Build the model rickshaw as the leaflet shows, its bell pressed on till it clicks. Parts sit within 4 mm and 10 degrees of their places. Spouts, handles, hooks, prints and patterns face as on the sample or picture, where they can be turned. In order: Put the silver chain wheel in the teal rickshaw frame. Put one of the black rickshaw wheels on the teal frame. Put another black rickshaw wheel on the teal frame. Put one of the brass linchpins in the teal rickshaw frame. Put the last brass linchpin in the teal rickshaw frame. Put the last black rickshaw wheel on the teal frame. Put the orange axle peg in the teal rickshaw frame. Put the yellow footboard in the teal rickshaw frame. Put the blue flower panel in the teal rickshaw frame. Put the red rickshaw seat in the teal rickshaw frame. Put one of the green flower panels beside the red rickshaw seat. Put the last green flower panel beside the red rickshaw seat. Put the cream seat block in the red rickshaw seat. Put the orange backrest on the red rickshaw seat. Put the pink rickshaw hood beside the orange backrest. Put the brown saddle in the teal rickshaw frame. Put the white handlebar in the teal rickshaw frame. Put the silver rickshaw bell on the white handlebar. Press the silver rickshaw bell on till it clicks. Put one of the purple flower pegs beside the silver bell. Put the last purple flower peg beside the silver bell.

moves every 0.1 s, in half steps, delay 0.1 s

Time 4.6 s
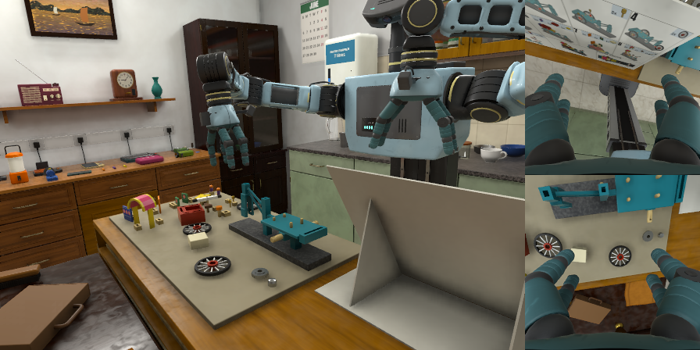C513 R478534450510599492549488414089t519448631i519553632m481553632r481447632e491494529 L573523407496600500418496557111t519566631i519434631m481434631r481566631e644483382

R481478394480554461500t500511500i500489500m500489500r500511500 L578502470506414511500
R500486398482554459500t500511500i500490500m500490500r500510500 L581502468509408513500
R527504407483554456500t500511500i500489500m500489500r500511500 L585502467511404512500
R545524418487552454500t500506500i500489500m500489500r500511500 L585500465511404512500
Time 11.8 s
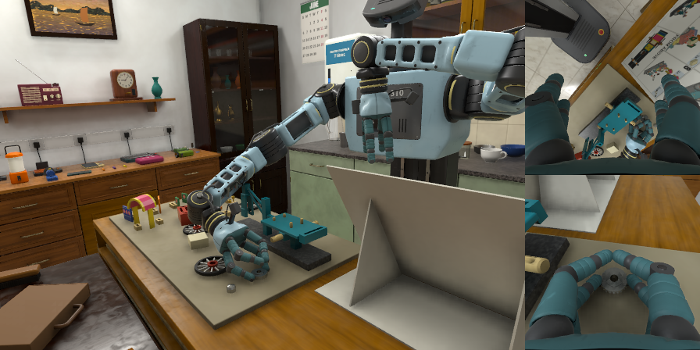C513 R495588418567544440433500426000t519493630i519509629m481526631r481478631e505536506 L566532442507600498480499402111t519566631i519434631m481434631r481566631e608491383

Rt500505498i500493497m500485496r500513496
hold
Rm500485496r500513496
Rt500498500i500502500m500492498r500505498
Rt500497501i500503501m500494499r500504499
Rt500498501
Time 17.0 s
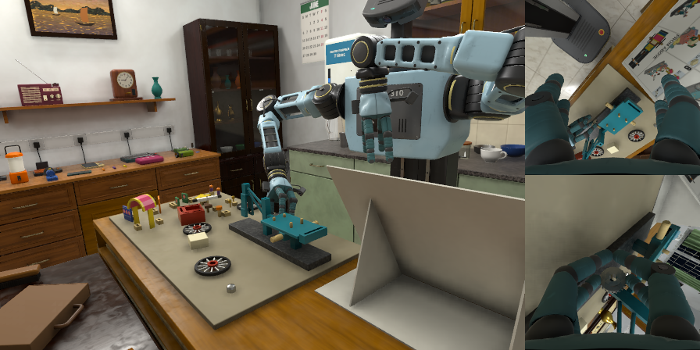C513 R512583476507558419540424449000t519494629i519508629m481524631r481478631e510512586 L566532442507600498480500402111t519566631i519434631m481434631r481566631e608491383

Rt500498501i500503501m500495499r500505499
hold
R502498500
Rt500501499i500497499m500491498r500509497
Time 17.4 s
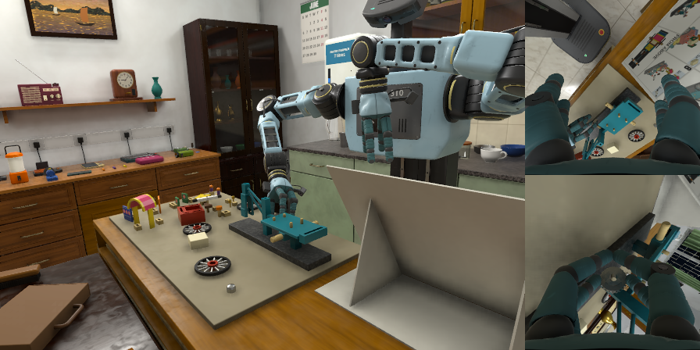C513 R513583476507558419540424449000t519493630i519509629m481525631r481477631e509512586 L566532442507600498480500402111t519566631i519434631m481434631r481566631e608491383

Rt500505498i500492497m500486496r500514496
hold
Rr500514496
Rt500498501i500503501m500495499r500505499
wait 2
Rt500501499i500498499m500492498r500508497
Rt500504498i500493497m500486496r500513496
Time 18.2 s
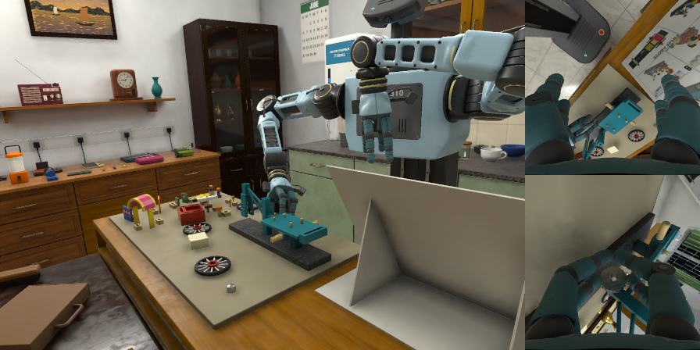C513 R512583475507558419540424449000t519493630i519509629m481525631r481478631e509512586 L566532442507600498480500402111t519566631i519434631m481434631r481566631e608491383

R502498498t500504498r500514496
R499496496
R497496495500502498500t500498501i500503501m500495499r500505499
R495496495502502498500
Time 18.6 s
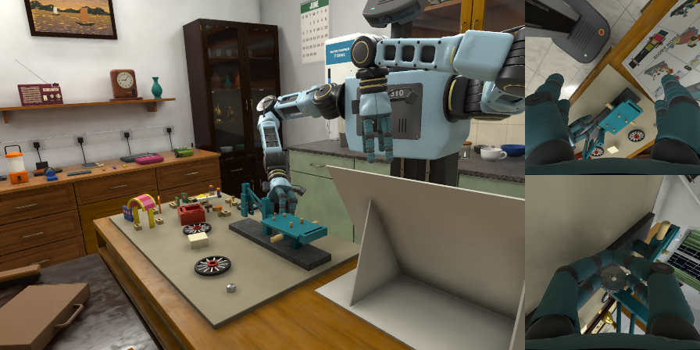C513 R512583475507558419540424449000t519494629i519507628m481524631r481478631e509512586 L566532442507600498480499402111t519566631i519434631m481434631r481566631e608491383

R495496493
R492496491t500502499i500497499m500490497r500510497
R492496491t500505497i500493497m500486496r500514495
R490498492t500505498i500493497
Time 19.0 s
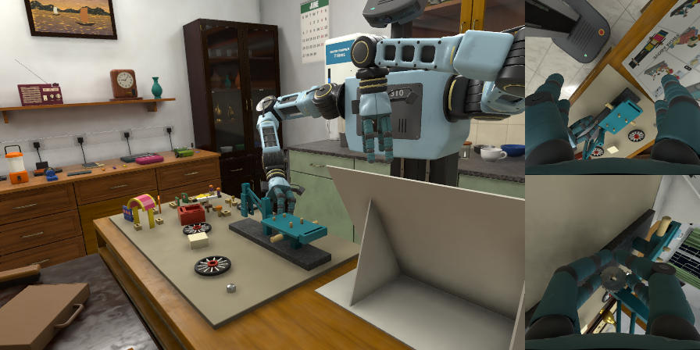C513 R511582474507558419539424448000t519493630i519509629m481525631r481478631e509512585 L566532442507600498480499402111t519566631i519434631m481434631r481566631e608491383

R492498491
R490498490t500498501i500503501m500495499r500504499
R490498490
R490498490t500498501r500505499
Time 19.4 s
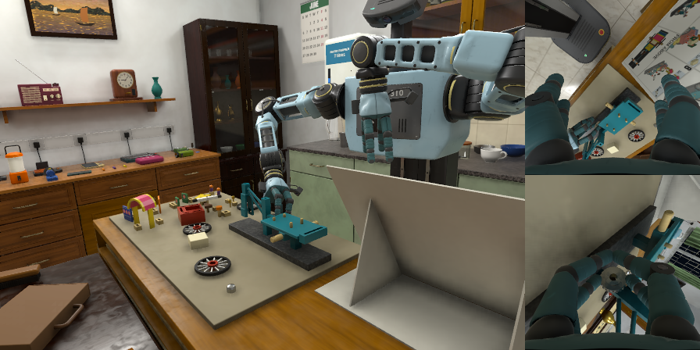C513 R509582473507558419538424448000t519494629i519507628m481524631r481478631e508513584 L566532442507600498480499402111t519566631i519434631m481434631r481566631e608491383

R493498493t500502499i500497499m500490497r500510497
Rt500505498i500492497m500486496r500514496
Ri500493497
R502500500
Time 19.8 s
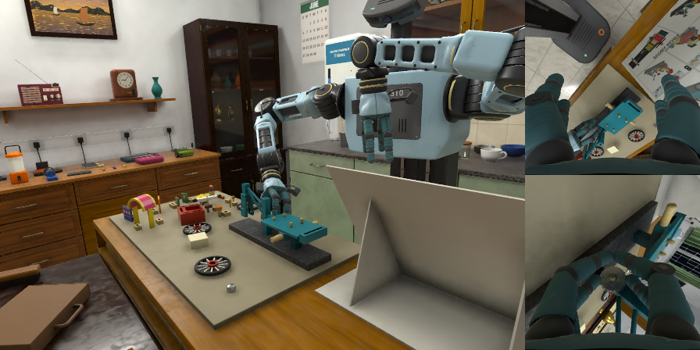C513 R507582472507558419538424448000t519494629i519507628m481524631r481478631e507514583 L566532442507600498480500402111t519566631i519434631m481434631r481566631e608491383

Rt500497501i500503501m500496499r500505499
hold
Rt500498501
Rt500501500i500499500m500492499r500508498
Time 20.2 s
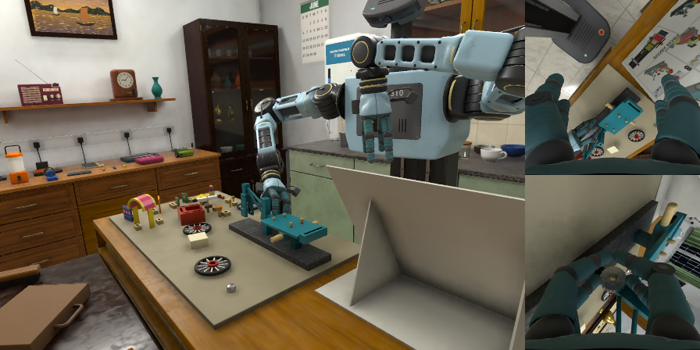C513 R507582471507558419538424448001t519492630i519509629m481525631r481477631e507514583 L566532442507600498480500402111t519566631i519434631m481434631r481566631e608491383

Rt500505498i500494498m500487497r500513496
Ri500492497m500486496r500514495
Rt500504498i500494497
Rt500499500i500501500m500493498r500507498
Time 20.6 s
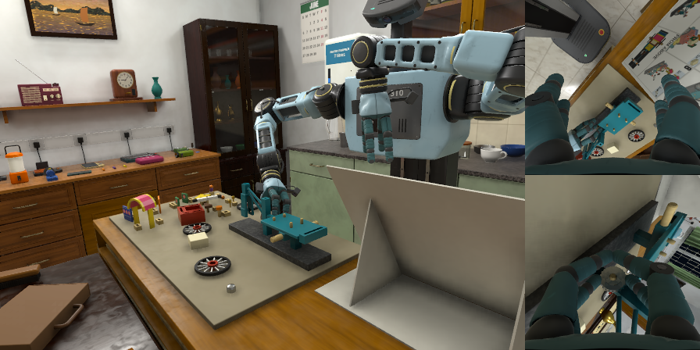C513 R507582471507558419538424448000t519494629i519507628m481524631r481478631e507514583 L566532442507600498480500402111t519566631i519434631m481434631r481566631e608491383

Rt500498501i500503501m500496499r500505499
Rr500505499
Rt500498501i500503501r500505499
Rt500492501i500507501m500498499r500501499
Rt500484501i500515502m500502500r500496500
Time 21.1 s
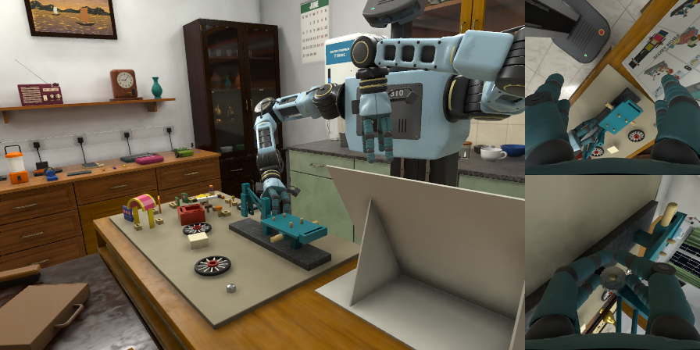C513 R507582471507558419538424448002t519492630i519510629m481525631r481477631e507514583 L566532442507600498480500402111t519566631i519434631m481434631r481566631e608491383

Rt500481501i500518502m500505500r500493500
Rt500486500i500515501
Rt500492500i500509500
hold
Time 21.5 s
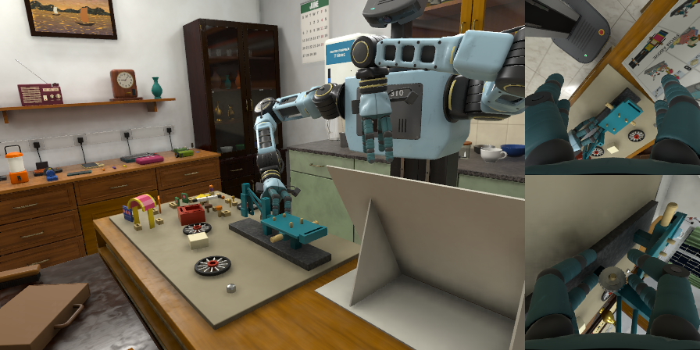C513 R507582471507558419538424448038t519472631i519527631m481529631r481472631e507514583 L566532442507600498480500402111t519566631i519434631m481434631r481566631e608491383

hold
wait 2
R512492518 L496490503503516505500t500492500i500508500m500508500r500492500
R518484537t500494500i500506500m500506500r500494500 L489478506506534509500t500488500i500512500m500512500r500488500
R514482558504492511500t500482500i500518500m500518500r500482500 L482468510509552515500t500489500i500512500m500512500r500488500
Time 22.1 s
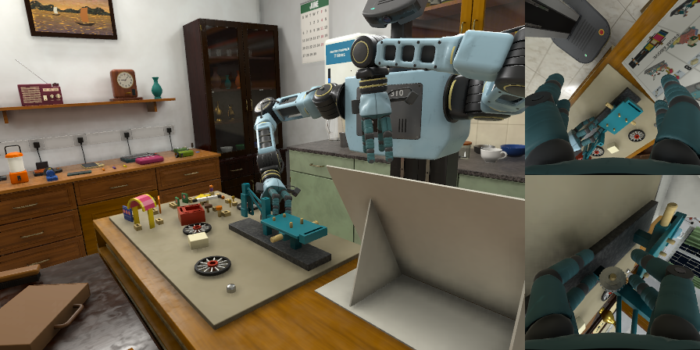C513 R508582472507558419539424448043t519470631i519530631m481529631r481471631e508513584 L566532442506600498478500402111t519564631i519435631m481435631r481565631e608491383

R502482573509480525500t500473500i500527500m500527500r500473500 L478462512508564519500t500489500i500511500m500511500r500489500
R488486584516468538500m500523500r500477500 L472458514509572523500t500489500i500511500m500511500r500489500
R475488591519458543500e554456546 L470456514507578527500t500489500i500511500m500511500r500489500
R463488599520448549500 L468452514504582530500t500489500i500511500m500511500r500489500
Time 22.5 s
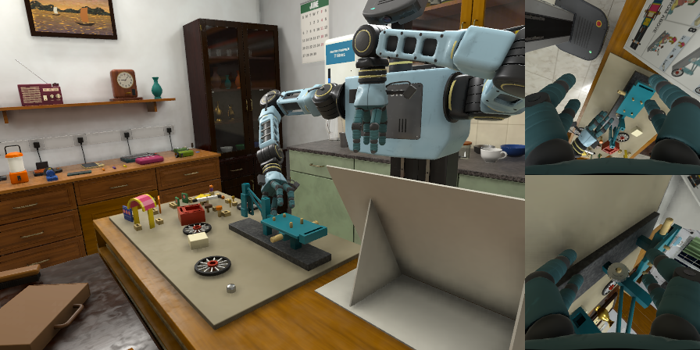C513 R508580483507563422550431449089t519446632i519552632m481552632r481448632e514506590 L562526444497600502448501414083t519549631i519450631m481450631r481550631e608491383

R456488607520442551500 L468450514500584533500t500489500i500511500m500511500r500489500
R451490612521438553500 L467450517498586533500t500489500i500511500m500511500r500489500
R447490614522434551500i500501500 L467452517494584534500t500488500i500511500m500511500r500489500
R446492617524432550500 L469454516492580534500t500488500i500512500m500512500r500488500
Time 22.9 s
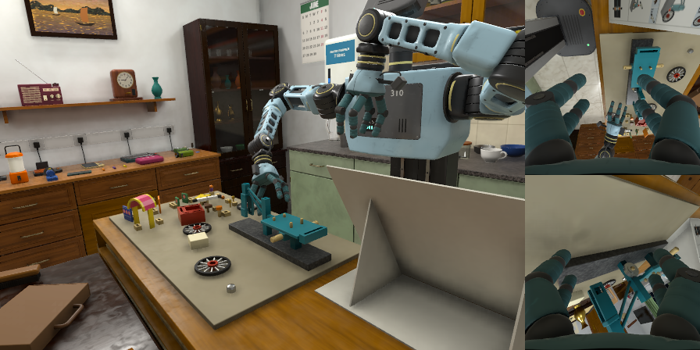C513 R501578500509573432580454462098t519443631i519557631m481557631r481443631e524499597 L556518446483598509416490447056t519535631i519462632m481462632r481538631e607492384

R446492617523430546500 L468458514491576534500t500487500i500512500m500512500r500488500
R447492612523430544500 L470462514490568533500t500494500i500512500m500512500r500488500
R450494608522432538500e520498508 L472470514490560531500t500495499i500506499m500506499r500494499
R452498599519436535500e513502506 L476490513492546524500
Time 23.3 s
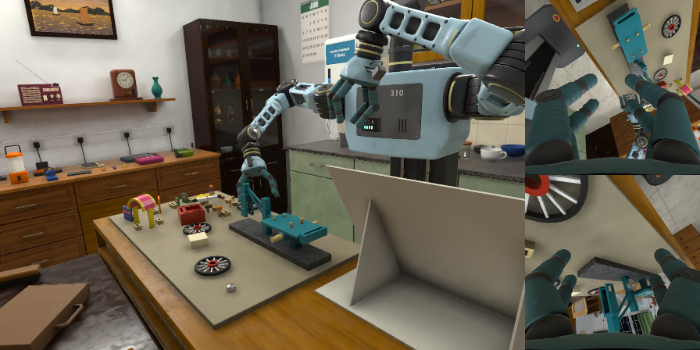C513 R492577518512583446598481492099t519443631i519558631m481558631r481442631e530496600 L550511449470594514405472487029t519521631i519476632m481476632r481524632e605493384

R458504588518442527500e505506503 L480508510493532516500t500494499i500506498m500506498r500494498
R472518563514456520500 L487514507496518509500t500501500i500501500m500501500r500499500
R483528538511470514500 Lt500498499i500505499m500505499r500495499
R493526518 Lt500502501i500500501m500500501r500500501
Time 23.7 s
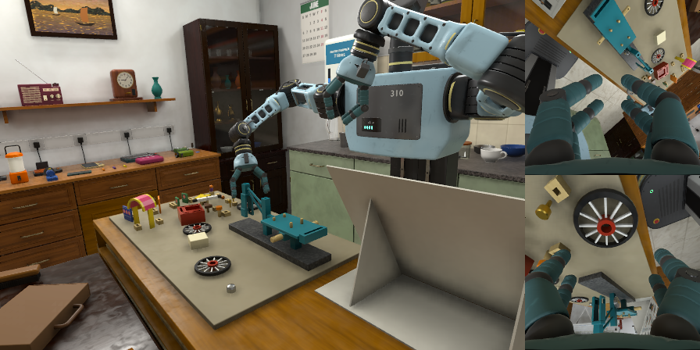C513 R485578533513590458597497523099t519443631i519558631m481558631r481442631e532497601 L546511451464592518408462509020t519517631i519481630m481481630r481519630e603495385

hold
Lt500501501
hold
hold
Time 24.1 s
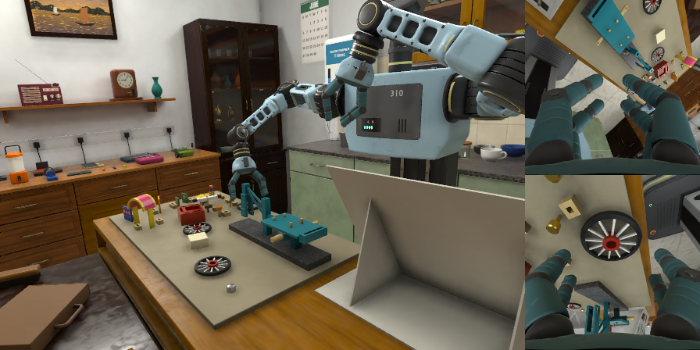C513 R484581535513591461595500530099t519443631i519558631m481558631r481442631e531497600 L546511451464591518408462510022t519519631i519481631m481481631r481519631e603495384

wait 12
R503512495500504500500
R502524489500508500500
R504534489 L504500499
R504534489
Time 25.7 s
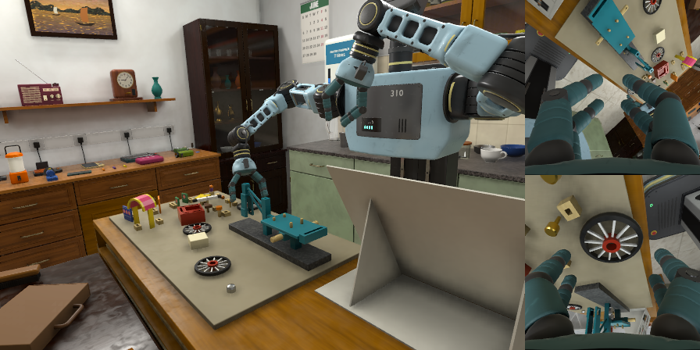C513 R484583535512591461596500528099t519443631i519558631m481558631r481442631e530498600 L546511451464591518408462510022t519519631i519481631m481481631r481519631e603495384

R505528493
R503522495
R504512497
L504498499
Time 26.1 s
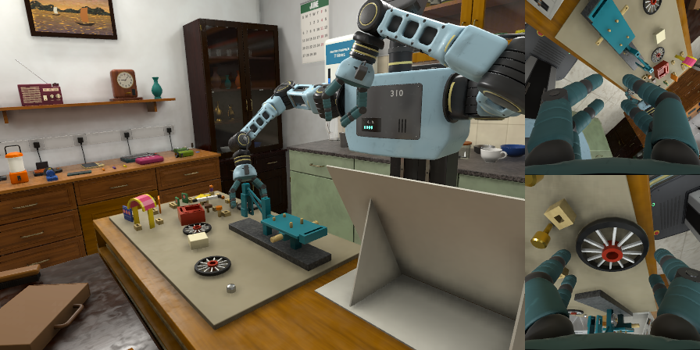C513 R484588533512591461596499527099t519443631i519558631m481558631r481442631e527499599 L546512451464591518408462510022t519519631i519481631m481481631r481519631e604495384

hold
Rt500506500i500494500m500495500r500505500
Rt500512500i500488500m500489500r500511500
Rt500511500i500488500m500489500r500511500
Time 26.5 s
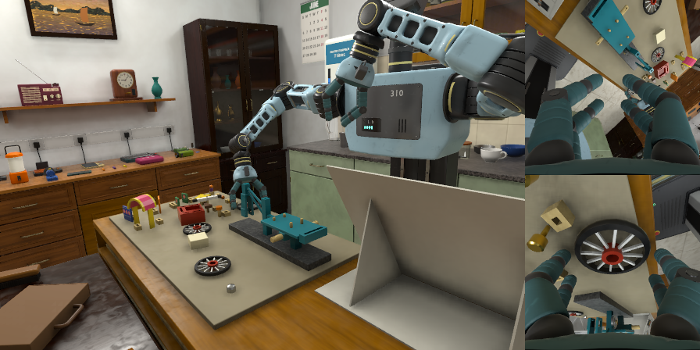C513 R484589533511591461596499527097t519444631i519557631m481557631r481443631e527499599 L546511451464591518408462510022t519519631i519481631m481481631r481519631e604495384

Rt500512500i500488500m500489500r500511500
Rt500499500i500501500m500489500r500511500
Rm500489500r500511500
Rt500501501i500498501m500499500r500501500
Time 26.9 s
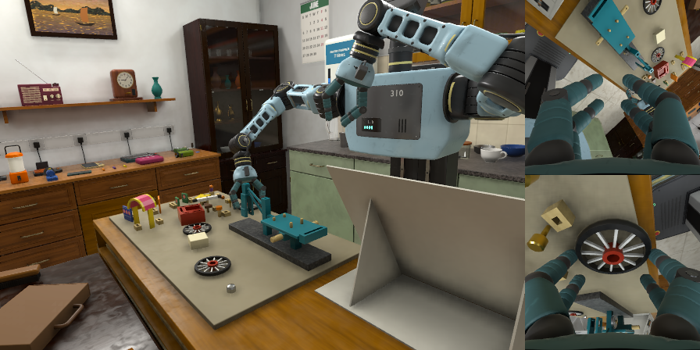C513 R484589533511591461596500527083t519452631i519551631m481544631r481456631e527499599 L546511451464591518408462510022t519519631i519481631m481481631r481519631e604495384

Rt500506500i500491501m500498500r500502500
Rt500510500i500485500m500494499r500506499
Rt500512500i500483500m500490499r500510499
hold
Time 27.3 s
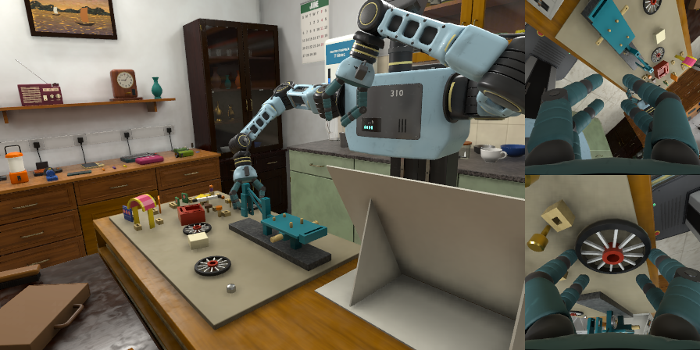C513 R484589533511591461596500527082t519452631i519550631m481539631r481461631e527499599 L546511451464591518408462510022t519519631i519481631m481481631r481519631e604495384

hold
hold
hold
hold
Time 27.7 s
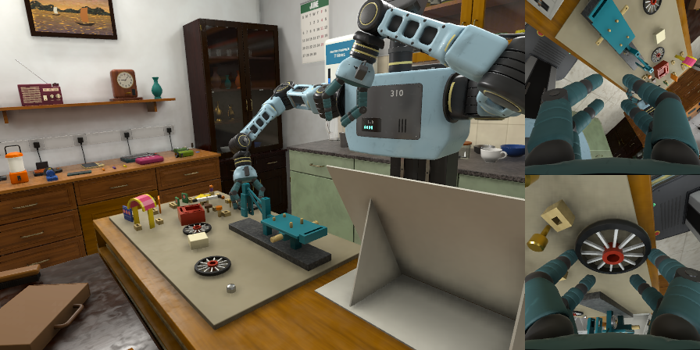C513 R484589533511591461596500527081t519452631i519549631m481531631r481469631e527499599 L546511451464591518408462510022t519519631i519481631m481481631r481519631e604495384

hold
hold
hold
hold
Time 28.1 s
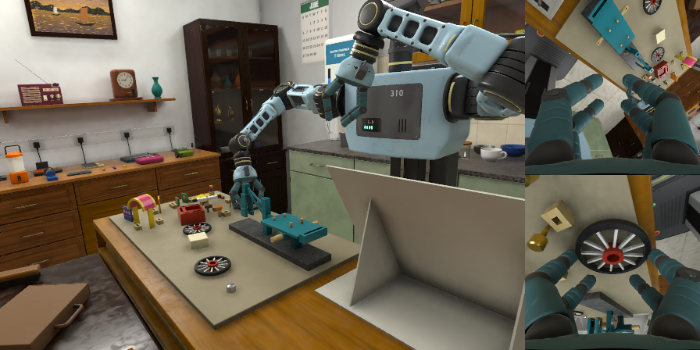C513 R484589533511591461596500527081t519452631i519549631m481530631r481470631e527499599 L546511451464591518408462510022t519519631i519481631m481481631r481519631e604495384

hold
hold
hold
hold
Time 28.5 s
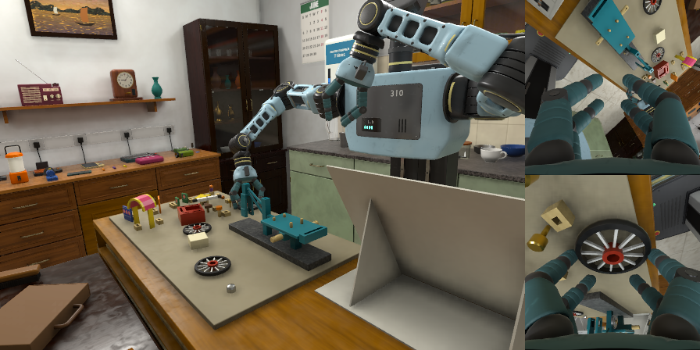C513 R484589533511591461596500527081t519452631i519549631m481530631r481470631e527499599 L546511451464591518408462510022t519519631i519481631m481481631r481519631e604495384

R505480497500498502500
R507462493499490504500
R513452481497474507500
R519454472498458511500
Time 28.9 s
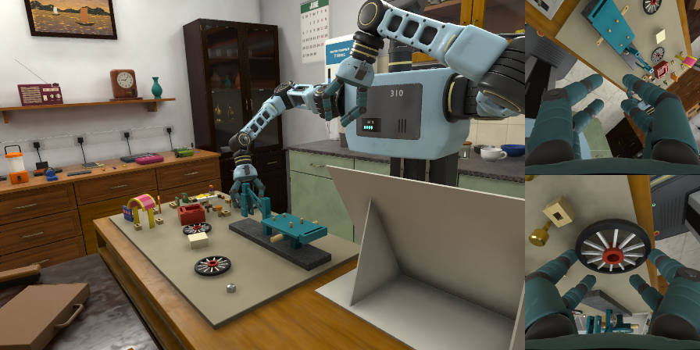C513 R485587533511591461596500528081t519452631i519550631m481530631r481470631e528498599 L545511451464591518408462510022t519519631i519481631m481481631r481519631e604495384

R525458460496440513500
R528460454495428517500
R534460444491418518500
R539458439487410519500
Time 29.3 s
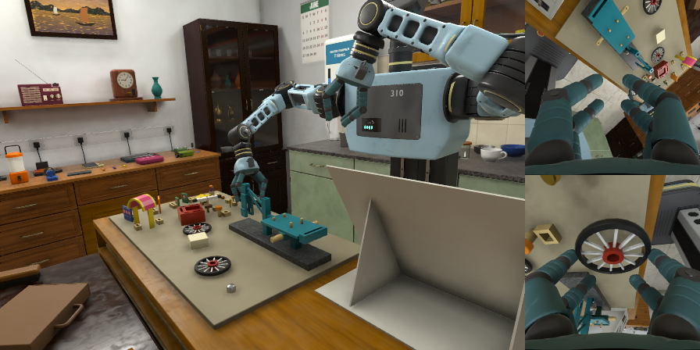C513 R488580528516592463584507554081t519452631i519550631m481530631r481470631e527498599 L546511451464591518408462510022t519519631i519481631m481481631r481519631e604495384

R542456435485404519500
R544456432483402518500
R543456430481400518500
R543458430479400516500
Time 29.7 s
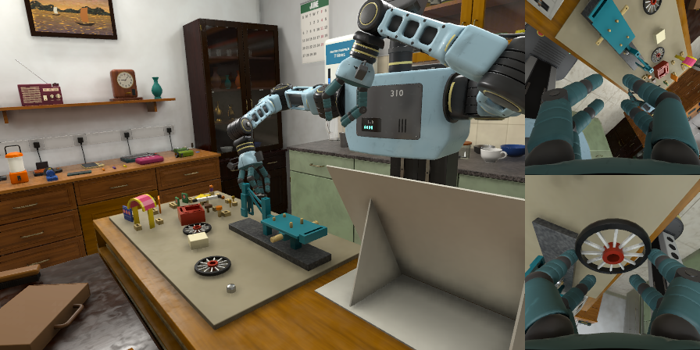C513 R494573517524591467545519587081t519452631i519550631m481530631r481470631e522500596 L546511451464591518408462510022t519519631i519481631m481481631r481519631e604495384

R545458430476400515500
R545456430474400513500
R545456430470400512500
R545456430468402512500
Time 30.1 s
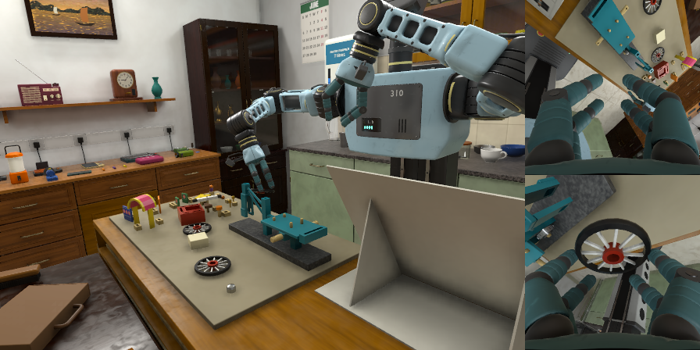C513 R501567506533590473490532594081t519452631i519550631m481530631r481470631e514504590 L546511451464591518408462510022t519519631i519481631m481481631r481519631e604495384

R545458430465402511500
R545456430465404509500e444516436
R543456430463404507500e445510427
R543456430462404505500e449512427
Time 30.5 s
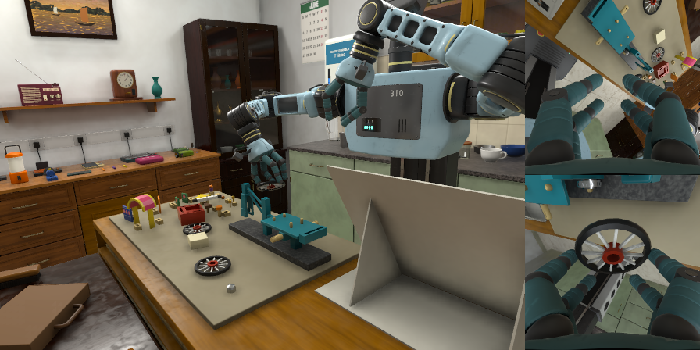C513 R508560495541588477442545568081t519452631i519550631m481530631r481470631e505508581 L546511451464591518408462510022t519519631i519481631m481481631r481519631e603495384

R543458430458404504500e452510422
R546458432456406503500
R546458432453406501500
R546458432453408501500
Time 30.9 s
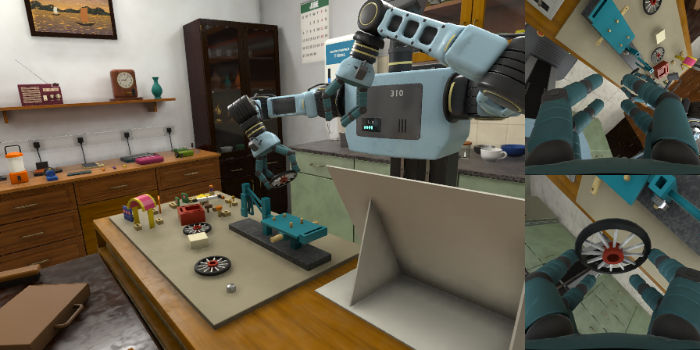C513 R515553484550585483417553517081t519452631i519550631m481530631r481470631e497509569 L546511451464591518408462510022t519519631i519481631m481481631r481519631e603495385

R545456430451408499500
R545458430449410498500
R545458430446412494500
R544458432446416494500
